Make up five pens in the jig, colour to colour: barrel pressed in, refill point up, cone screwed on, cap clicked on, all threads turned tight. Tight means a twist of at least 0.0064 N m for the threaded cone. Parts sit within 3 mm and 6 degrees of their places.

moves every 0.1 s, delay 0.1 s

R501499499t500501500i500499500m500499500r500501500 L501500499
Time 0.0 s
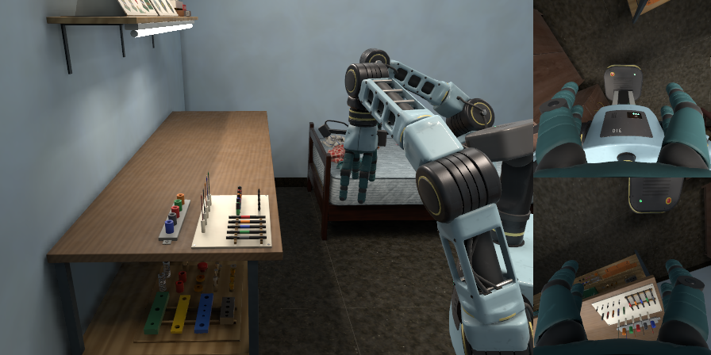C520 R572578538500600500463500407112t519434631i519566631m481566631r481434631e639560535 L551580465500600500537500593112t519566631i519434631m481434631r481566631e572554397

R501498499t500512500i500488500m500488500r500512500
R501497498
R501497498t500511500i500489500m500489500r500511500
Rt500510499i500490499m500490499r500510499
Rt500511500i500490500m500490500r500510500
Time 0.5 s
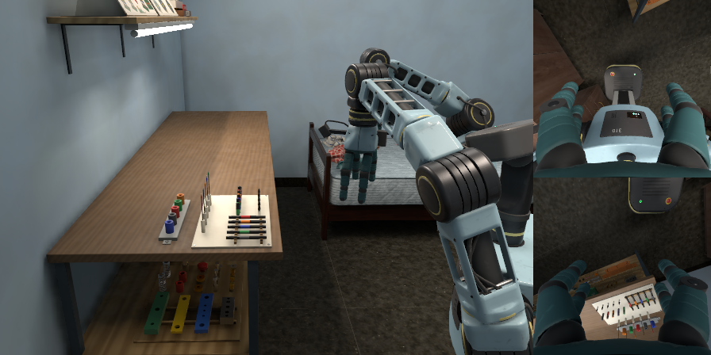C520 R572578538500600500463500407091t519447631i519554632m481554632r481446632e638560535 L551580465500600500537500593112t519566631i519434631m481434631r481566631e572554397

Rt500511500i500489500m500489500r500511500
Rt500512500i500489500m500489500r500511500
Rt500512500i500489500m500489500r500511500
Rt500512500i500489500m500489500r500511500 L500499498
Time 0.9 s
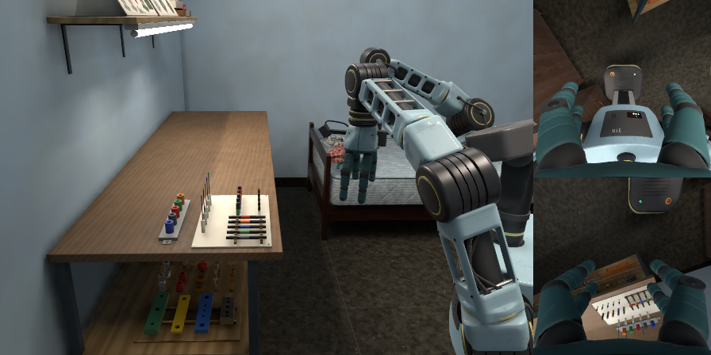C520 R572578538500600500463500407065t519461631i519542631m481542631r481458631e638560534 L551580465500600500537500593112t519566631i519434631m481434631r481566631e572554397

Rt500512500i500489500m500489500r500511500
Rt500512500i500488500m500488500r500512500
Rt500512500i500488500m500488500r500512500
Rt500506500i500487500m500487500r500513500
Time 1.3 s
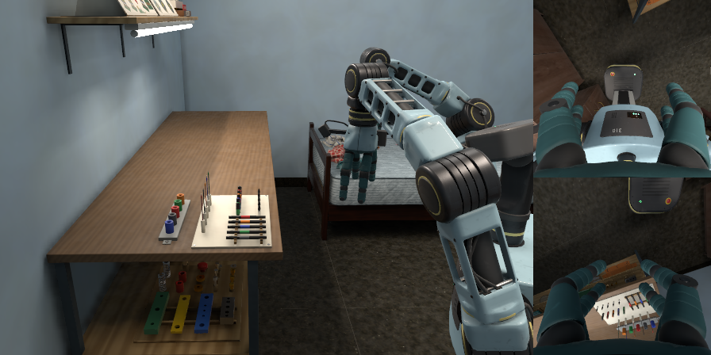C520 R572578538500600500463500407037t519476631i519529632m481529632r481471632e638560534 L551580465500600500537500593112t519566631i519434631m481434631r481566631e572554397

Rt500506500i500492500m500492500r500508500
R500498499i500494500m500494500r500506500 L501499499
R500495499t500505499i500494498m500494498r500506498e499497501 L501496499e500496500
R500491499t500512496i500483494m500483494r500517494e499493501 L501492499e500492500
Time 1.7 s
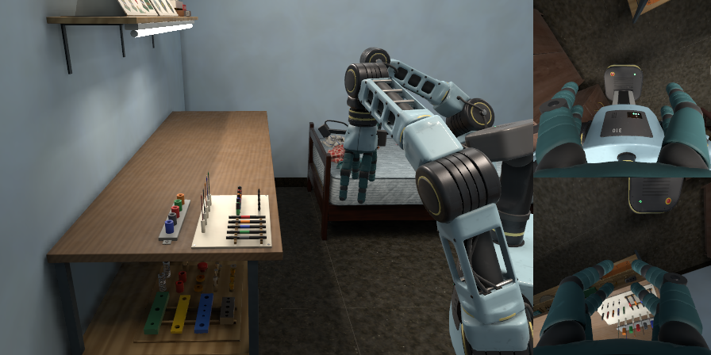C520 R572578538500600500463500407020t519483631i519519632m481519632r481481632e638560534 L551580465500600500537500593112t519566631i519434631m481434631r481566631e572554397

R501486499t500501500i500498500m500498500r500502500e500487501 L501487499e500487500
R501482499t500497501e500482501 L501482498e499482500
R501477498e500477501 L501477498e499477500
R501472498e500473500 L501472498e499473500
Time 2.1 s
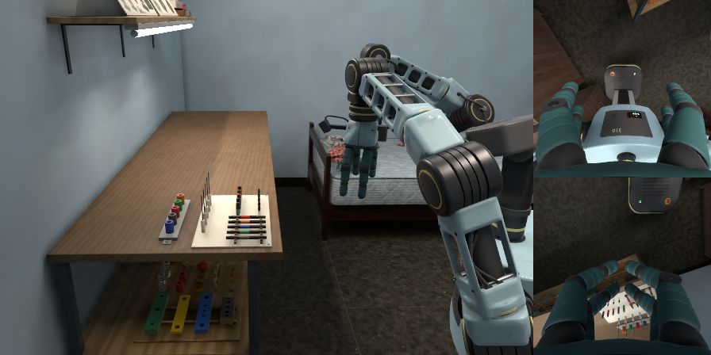C520 R572573538500600500463500407013t519485631i519514631m481514631r481486631e638555535 L551576465500600500537500593112t519566631i519434631m481434631r481566631e572549397

R501467498e498470499 L500467499e500471502
R501463499e497468497 L500463499e500470504
R500463499e497468497 L500463499e500470503
R500466499e498469499 L501466499e500470501
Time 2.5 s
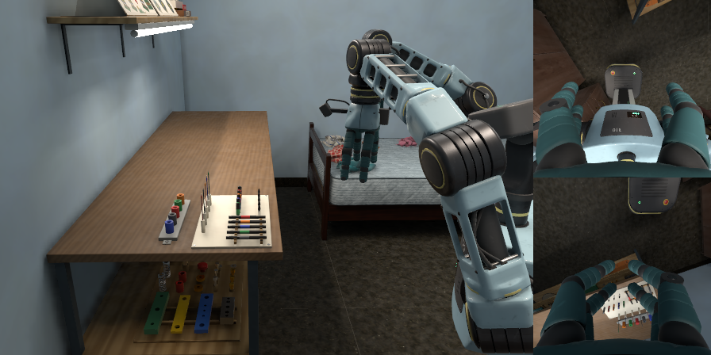C520 R572564538500600500463500407016t519483631i519516631m481516631r481484631e638546534 L551566465500600500537500593112t519566631i519434631m481434631r481566631e572540398

R500469499e499470500 L501469498e499470500
R501470498e500471501 L501470498e500470500
R501469498e500470500 L501470498e500470500
R501468498e500470500 L501469499e500470501
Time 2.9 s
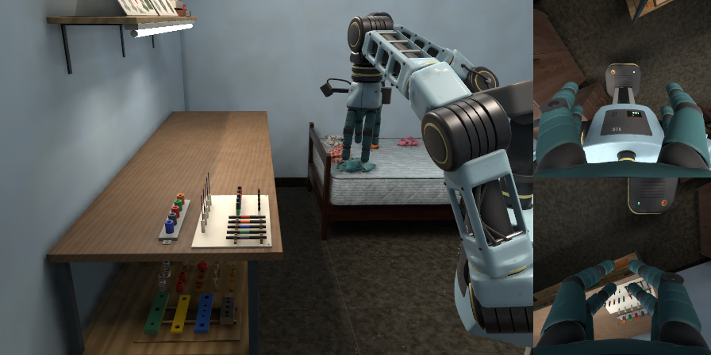C520 R572554538500600500463500407016t519483631i519516631m481516631r481484631e638537534 L551556465500600500537500593112t519566631i519434631m481434631r481566631e572531398

R501468499e499469499 L501469499e499470501
R501469499e500470501 L500469499e499470500
R501469499e499470501 L500469498e499470500
R501468498e499469500 L500468498e500470500
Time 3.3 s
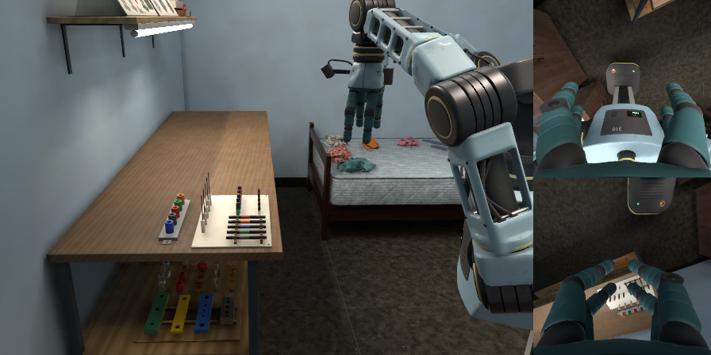C520 R572544538500600500463500407016t519483631i519516631m481516631r481484631e638527534 L551547465500600500537500593112t519566631i519434631m481434631r481566631e572522398

R501469498e499469500 L501469498e500469500
R501468498e499469499 L501468498e500470501
R501469498e499470501 L501470499e500470500
R500468499e499469500 L501469499e499470501
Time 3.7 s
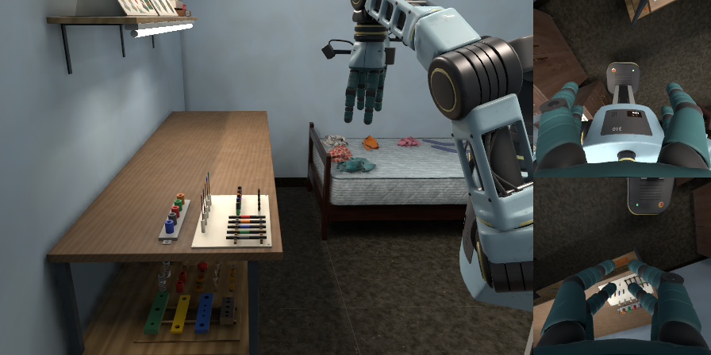C520 R572535538500600500463500407016t519483631i519516631m481516631r481484631e638518534 L551538465500600500537500593112t519566631i519434631m481434631r481566631e572512398

R500469499e499470501 L501470499e499469500
R500468499e499470501 L501469498e499469500
R501468498e499469501 L501468498e500469500
R501468498e500469500 L501468498e500469501
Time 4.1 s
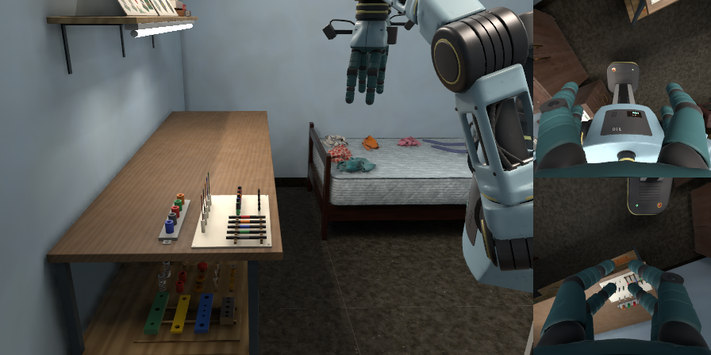C520 R572526538500600500463500407016t519483631i519516631m481516631r481484631e638508534 L551528465500600500537500593112t519566631i519434631m481434631r481566631e572503398

R501468498e500469500 L501468498e500470501
R501468498e499470500 L501469498e500470501
R501469498e499470500 L500469499e499470500
R501469498e499470500 L500469499e499470501
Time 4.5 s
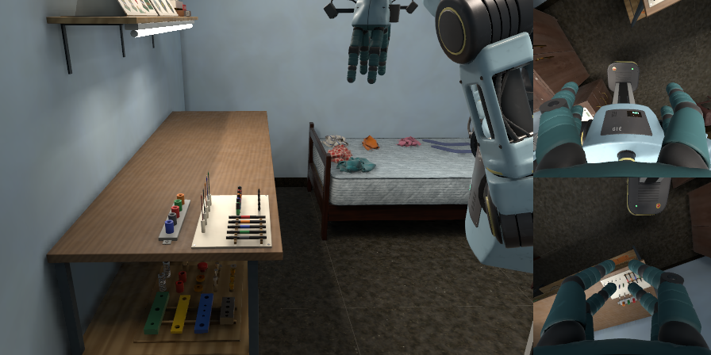C520 R572516538500600500463500407016t519483631i519516631m481516631r481484631e638499534 L551519465500600500537500593112t519566631i519434631m481434631r481566631e572493398

R501468498e499470500 L500469499e499470501
R501469499e499470501 L501469498e500469500
R501468499e499470501 L501469498e500469500
R501468499e499469501 L501468498e500469500
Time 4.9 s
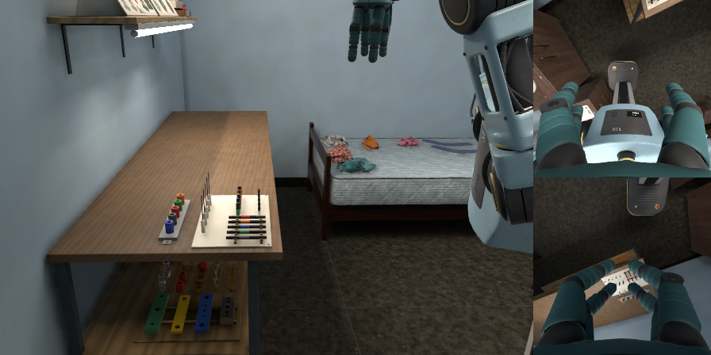C520 R572507538500600500463500407016t519483631i519516631m481516631r481484631e638489534 L551509465500600500537500593112t519566631i519434631m481434631r481566631e572484398

R501468498e499469500 L501468498e499469500
R501469498e500469501 L501470498e499469500
R500473498e501470502 L501473498e499469498
R500477498e502473503 L501477498e499471498
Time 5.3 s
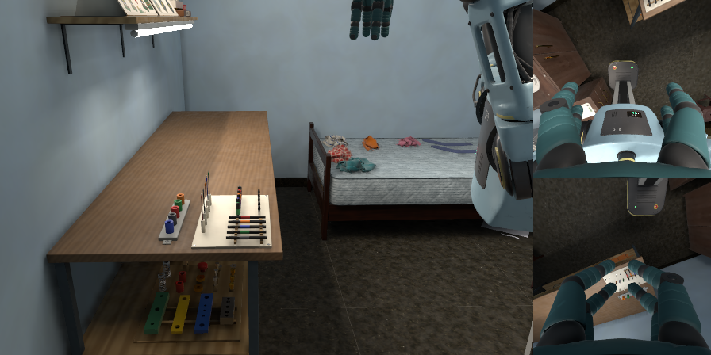C520 R572497538500600500463500407016t519483631i519516631m481516631r481484631e638480534 L551500465500600500537500593112t519566631i519434631m481434631r481566631e572474398

R501482498e502479502 L501482498e500478498
R501487498e501486501 L501487498e500485499
hold
hold
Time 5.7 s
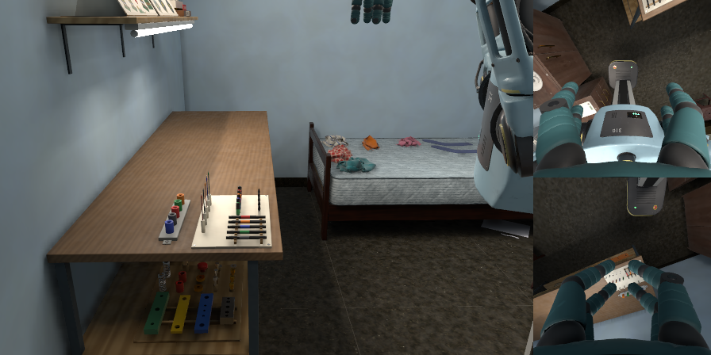C520 R572492538500600500463500407016t519483631i519516631m481516631r481484631e638474535 L551495465500600500537500593112t519566631i519434631m481434631r481566631e572468397

hold
hold
hold
B503496504
B507490511
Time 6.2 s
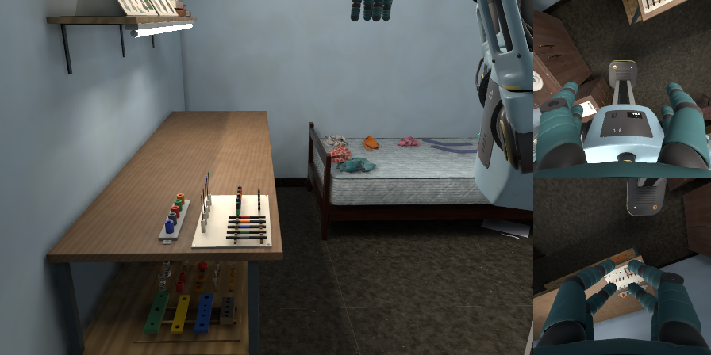C520 R572492538500600500463500407016t519483631i519516631m481516631r481484631e638474535 L551494465500600500537500593112t519566631i519434631m481434631r481566631e572468397

R500499500 B513481520
B518474528
B524467536
B529461542
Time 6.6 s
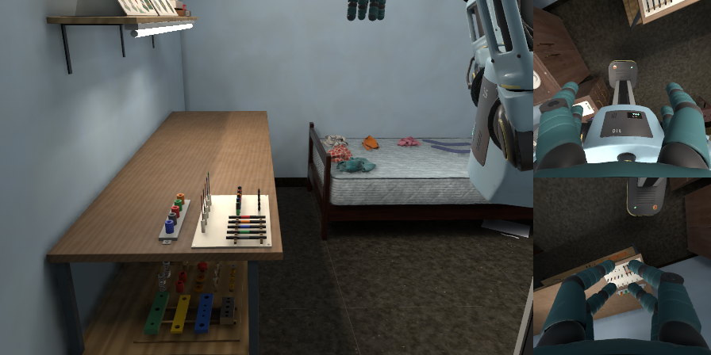C520 R563491543500600500469500405016t519483631i519516631m481516631r481484631e627474547 L547494468500600500531500595112t519566631i519434631m481434631r481566631e572468405

B533455548
B537450554
B540446559
B542444562
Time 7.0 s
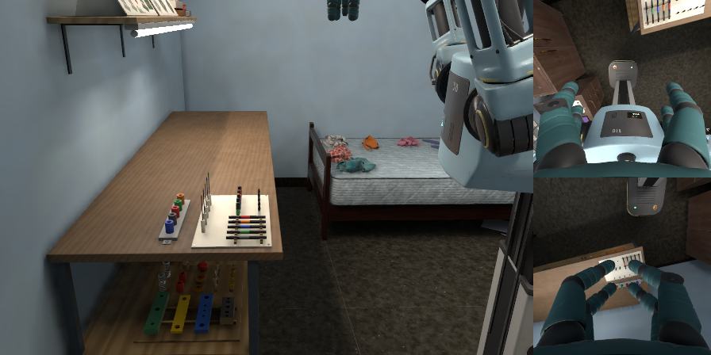C520 R542492555500600500483500402016t519483631i519516631m481516631r481484631e604474568 L537494479500600500517500599112t519566631i519434631m481434631r481566631e571468420

B544442564
B545441565
B545441565
B544442564
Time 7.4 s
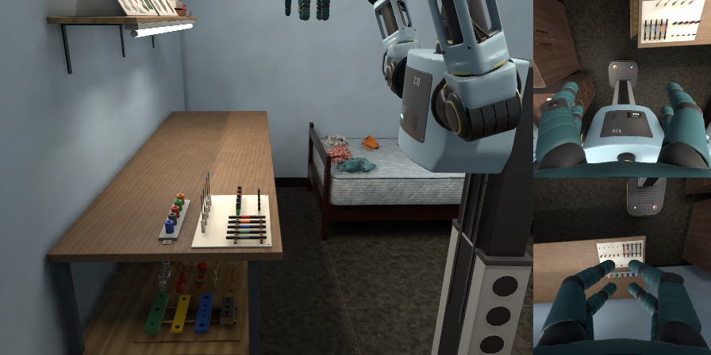C520 R513492566500600500501500400016t519483631i519516631m481516631r481484631e571474589 L522494490500600500499500600112t519566631i519434631m481434631r481566631e566468437

B542444561
B540447558
B537451554
B533456549
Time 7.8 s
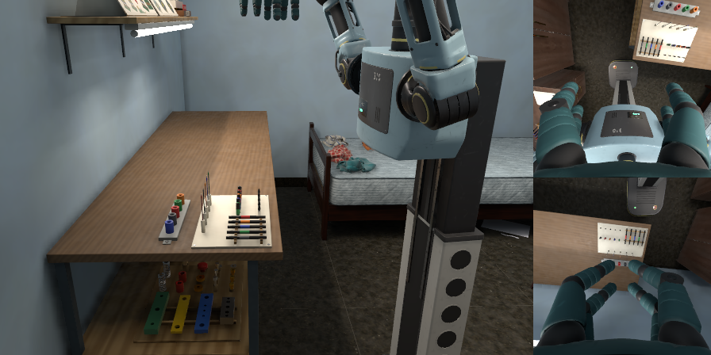C520 R484492570500600500518500402016t519483631i519516631m481516631r481484631e539474603 L506494497500600500482500598112t519566631i519434631m481434631r481566631e559468452

B528462542
B523468535
R504498498500500501500 B518474527
B512481519
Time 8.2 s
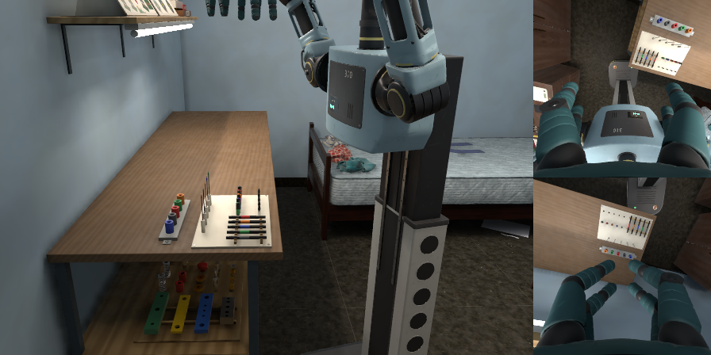C520 R464492570500600500529500404016t519483631i519516631m481516631r481484631e518474609 L494494499500600500471500596112t519566631i519434631m481434631r481566631e554468460

B507490511
hold
hold
hold
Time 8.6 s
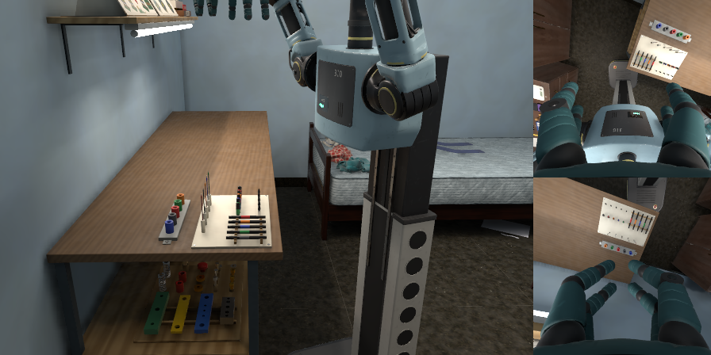C520 R460492570500600499532500405016t519483631i519516631m481516631r481484631e514474610 L492494500500600500468500595112t519566631i519434631m481434631r481566631e553468462

hold
hold
hold
hold
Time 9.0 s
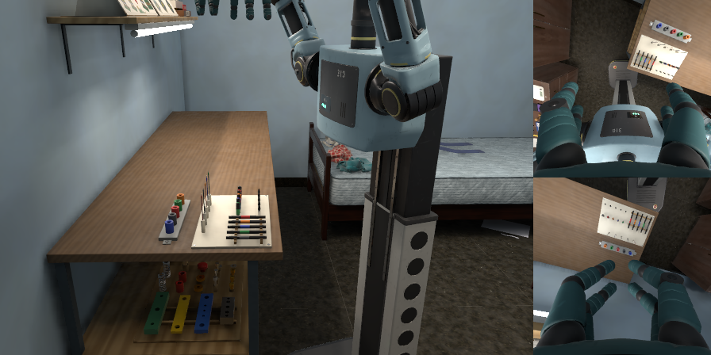C520 R460492569500600500532500405016t519483631i519516631m481516631r481484631e514474610 L492494500500600500468500595112t519566631i519434631m481434631r481566631e552468462

hold
hold
hold
hold
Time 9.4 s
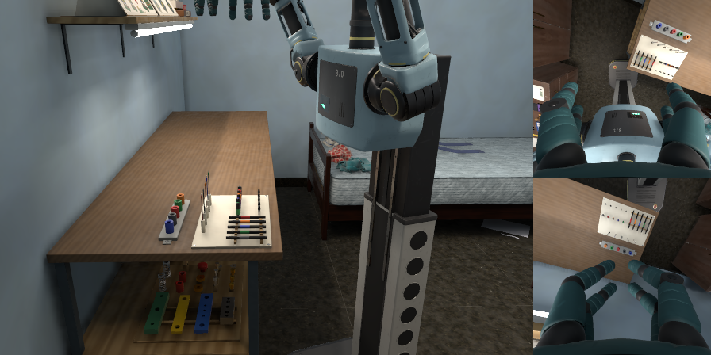C520 R460492569500600500532500405016t519483631i519516631m481516631r481484631e514474610 L492494500500600500468500595112t519566631i519434631m481434631r481566631e552468462

hold
hold
R502502500500501499500
R505508501499503496500
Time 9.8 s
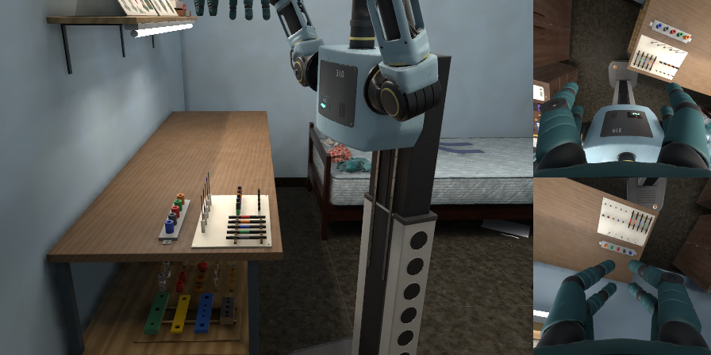C520 R460492569500600500532500405016t519483631i519516631m481516631r481484631e514474610 L492494500500600500468500595112t519566631i519434631m481434631r481566631e552468462

R508518503499507491500
R513531506498512484500
R520544509498517476500
R528555511498522468500
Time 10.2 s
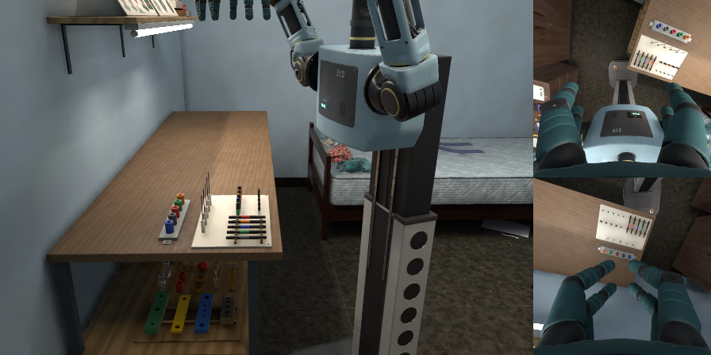C520 R463498570510600498524496403016t519483631i519516631m481516631r481484631e513476613 L492494500500600500468500595112t519566631i519434631m481434631r481566631e552468462

R540563512499526459500
R553568510501529450500e491530534
R567568506504531441500e491538539
R576565500504532432500e491550545
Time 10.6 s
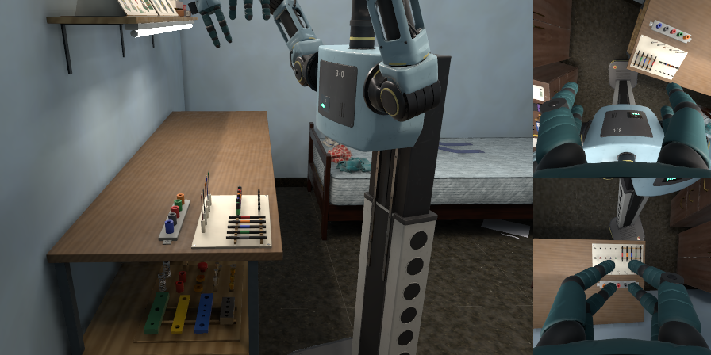C520 R475517574548587489494491401017t519483631i519516631m481516631r481484631e511484623 L492494500500600500468500595112t519566631i519434631m481434631r481566631e552468462

R573557489498533429500e493563549
R553550476488536435500e496576550
R522546461478541448500e499588546
R488549450472546464500e501598538
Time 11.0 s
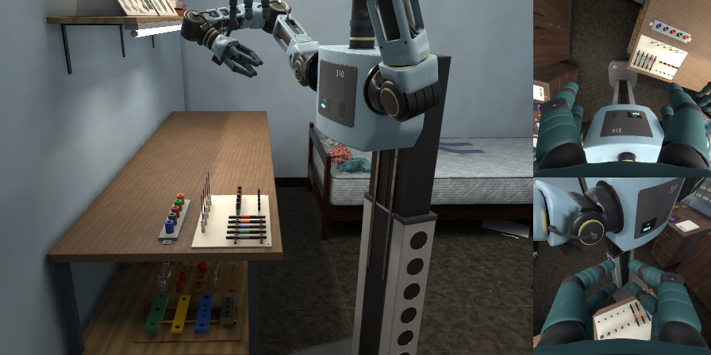C520 R495534570585537462457505410017t519483631i519516631m481516631r481484631e509505638 L492494500500600500468500595112t519566631i519434631m481434631r481566631e552468462

R465558444472548478500e501604526
R459569442478541490500e497605511
R471578445487526501500e491595496
R491581448496509510500e481575483
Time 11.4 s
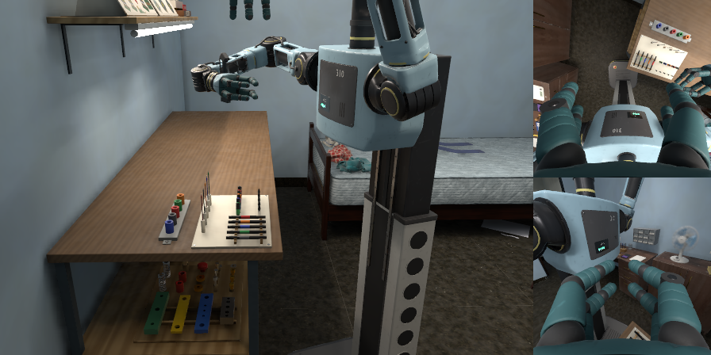C520 R486551554563501422422499437017t519483631i519516631m481516631r481484631e509537644 L492494500500600500468500595112t519566631i519434631m481434631r481566631e552468462

R510581453503493518500e473555475
R522579459509482524500e466539469
R526576465512475528500e460525465
R525573472515472530500e457514462
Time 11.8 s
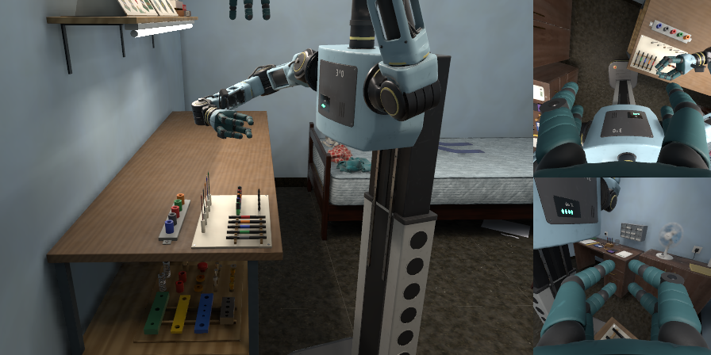C520 R488575540566511426427487433017t519483631i519516631m481516631r481484631e500552636 L492494500500600500468500595112t519566631i519434631m481434631r481566631e552468462

R520570480517470532500e456504460
R512566489518469533500e458495460
R504561498519470533500e461488461
R494554506519472532500e465483463
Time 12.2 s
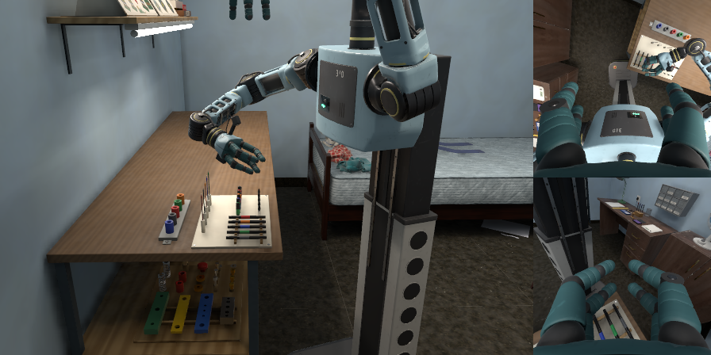C520 R494598535576544453457480412017t519483631i519516631m481516631r481484631e487553624 L492494500500600500468500595112t519566631i519434631m481434631r481566631e552468462

R487546512519474531500e470479467
R480538516517477528500e474477470
R478529517516480525500e479477474
R477522516513484521500e484480479
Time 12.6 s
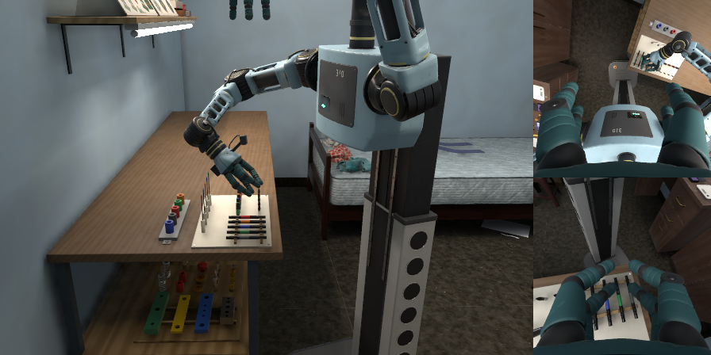C520 R490613539567573484488489401017t519483631i519516631m481516631r481484631e479547614 L492494500500600500468500595112t519566631i519434631m481434631r481566631e552468462

R480515514510488516500e488484483
R486509510507492511500
R492504506504495507500
hold
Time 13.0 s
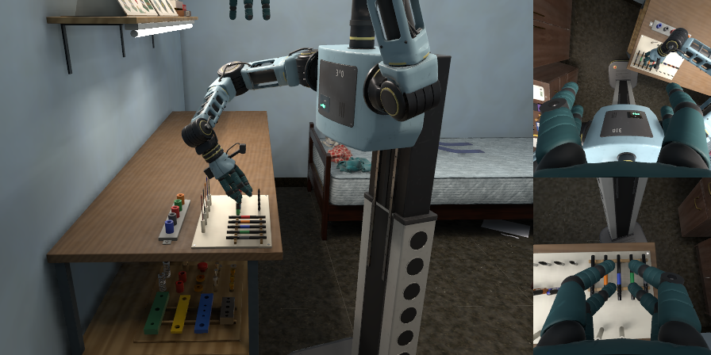C520 R484618543555584499501498400017t519483631i519516631m481516631r481484631e476543611 L492494500500600500468500595112t519566631i519434631m481434631r481566631e552468462

hold
hold
hold
hold
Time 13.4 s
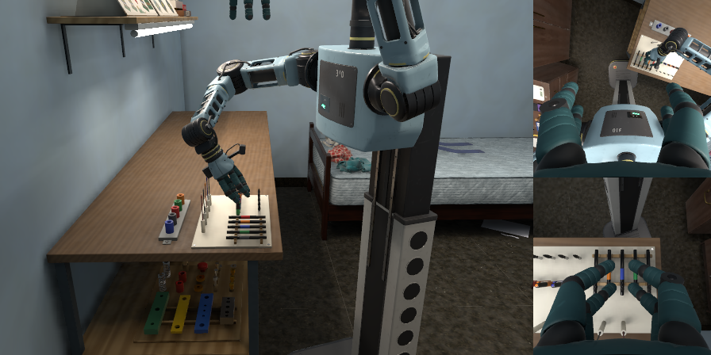C520 R483618544553585501503500400017t519483631i519516631m481516631r481484631e476542610 L492494500500600500468500595112t519566631i519434631m481434631r481566631e552468462

hold
R503499499
hold
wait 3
R505509499501501500500t500501500i500499500m500499500r500501500
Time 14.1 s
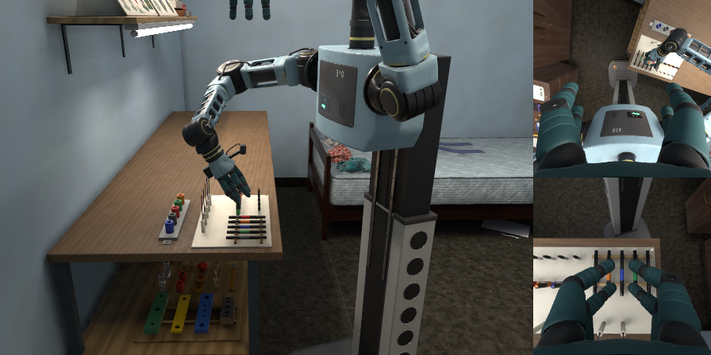C520 R483618544553585501503499400017t519483631i519516631m481516631r481484631e476542610 L492494500500600500468500595112t519566631i519434631m481434631r481566631e552468462

R508520499
R510535499
R509544499t500501500
R507545500
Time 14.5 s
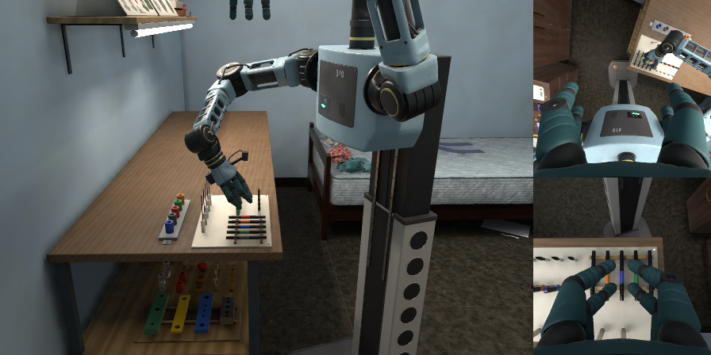C520 R485627544553585502502500400015t519484631i519515631m481515631r481485631e476546608 L492494500500600500468500595112t519566631i519434631m481434631r481566631e552468462

R505538500
R503525500
hold
hold
